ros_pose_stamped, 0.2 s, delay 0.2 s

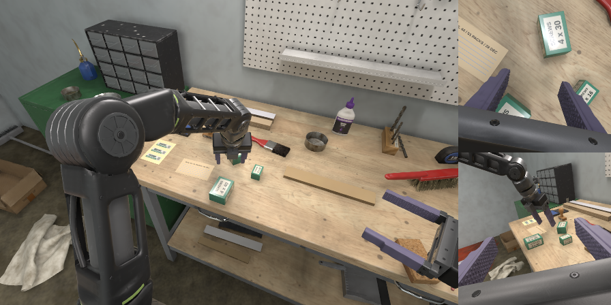R 424 -145 239, 32 94 -7, 95 -32 0, 110. L 587 256 88, 31 16 -94, 44 -90 -1, 70. Camera 48 31 684, 66 28 -69, 39 -92 0
right_pose: {position: {x: 0.4241, y: -0.1453, z: 0.2394}, orientation: {x: -0.593, y: -0.428, z: -0.555, w: 0.396}}
right_gripper: {position: 0.1100}
left_pose: {position: {x: 0.5875, y: 0.2558, z: 0.0876}, orientation: {x: -0.958, y: -0.222, z: -0.174, w: 0.045}}
left_gripper: {position: 0.0701}

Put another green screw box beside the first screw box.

right_pose: {position: {x: 0.4239, y: -0.1451, z: 0.2395}, orientation: {x: -0.593, y: -0.428, z: -0.555, w: 0.396}}
left_pose: {position: {x: 0.6551, y: 0.2614, z: 0.0889}, orientation: {x: -0.901, y: -0.390, z: -0.175, w: 0.078}}
